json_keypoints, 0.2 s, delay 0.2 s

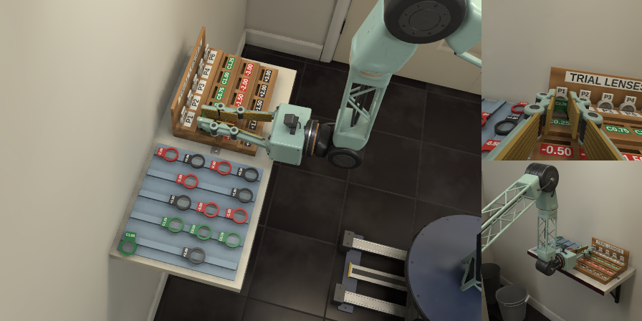R 969 55 65, 100 -1 -9, -1 -100 0, 23. Base. Camera 784 750 1146, 7 -48 -87, -97 -24 6
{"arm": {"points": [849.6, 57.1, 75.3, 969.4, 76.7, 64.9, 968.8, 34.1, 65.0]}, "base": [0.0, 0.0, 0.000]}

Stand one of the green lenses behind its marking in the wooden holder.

{"arm": {"points": [848.8, 57.1, 76.1, 968.5, 82.4, 63.6, 967.8, 28.6, 63.4]}, "base": [0.0, 0.0, 0.001]}
